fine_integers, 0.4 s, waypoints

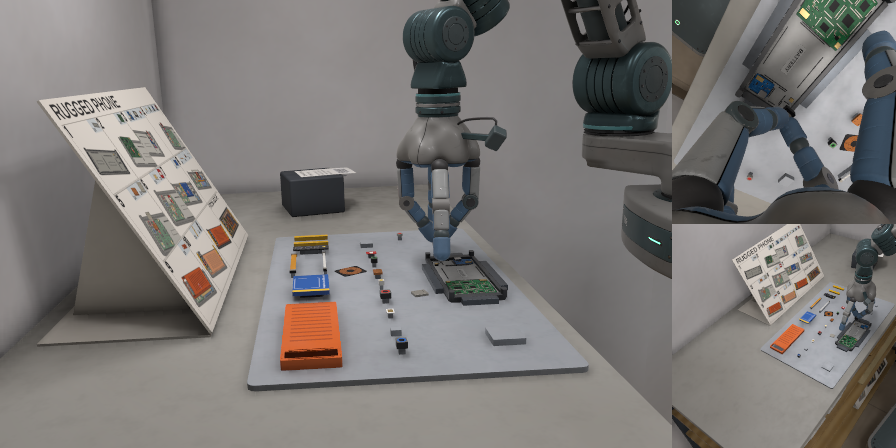R 459 68 58, 0 0 -100, 100 -3 0, 0, tips 0 -7 157, 100 0 155, 0 7 158, -100 0 155. Camera 524 933 286, 9 -97 -24, -100 -8 -4
45913,6807,5803,22472,21900,14,0,0,-671,15691,9986,0,15483,0,691,15750,-9985,0,15484

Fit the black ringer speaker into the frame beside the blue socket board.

44448,6930,5277,20954,23462,-61,0,0,1438,14324,9752,0,15546,0,-2503,13351,-9753,0,15545
